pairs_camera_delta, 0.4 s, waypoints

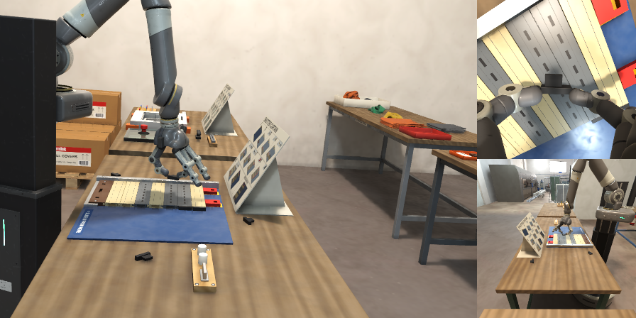R -221 57 1697, 2 94 34, 91 13 -40, 33, tips 0 -30 158, 30 113 166, 0 26 160, -30 113 166. Base. Camera 541, 9 -97 -23

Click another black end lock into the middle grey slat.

position x=+8 y=+42 z=-104 rotation rx=+1.7 ry=-19.5 rz=-4.5 grip=-15 thumb thumb_x=+0 thumb_y=+1 thumb_z=-1 index index_x=+0 index_y=+0 index_z=+0 middle middle_x=+0 middle_y=-3 middle_z=-1 ring ring_x=+0 ring_y=+0 ring_z=+0 | base forward=+0 left=+0 turn_left=+0.0
